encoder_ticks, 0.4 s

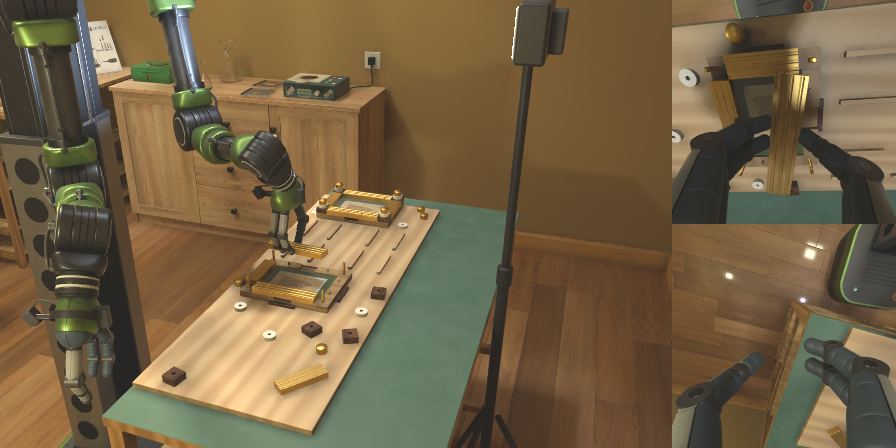R joints 52 -6 112 -16 -69 -155, 308 -553 937, 0 0 -100, -25 97 0, 42, tips 0 -30 145, 12 29 147, -12 29 147. L joints -42 10 91 -39 -112 -74, 449 -19 925, 6 -5 -100, 27 96 -3, 25, tips 0 22 145, 12 -20 146, -12 -20 147. Torso joints 741. Camera 888 -1212 1572, -25 87 -43, 96 27 -1
2634,1974,3322,1863,1266,283,42,0,-30,145,12,29,147,-12,29,147,1576,2165,3084,1608,777,1206,25,0,22,145,12,-20,146,-12,-20,147,741

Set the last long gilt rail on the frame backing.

2635,1974,3322,1863,1267,283,42,0,-30,145,12,28,147,-12,28,147,1634,2193,2992,1623,752,1259,11,0,13,142,12,-11,143,-12,-12,145,741
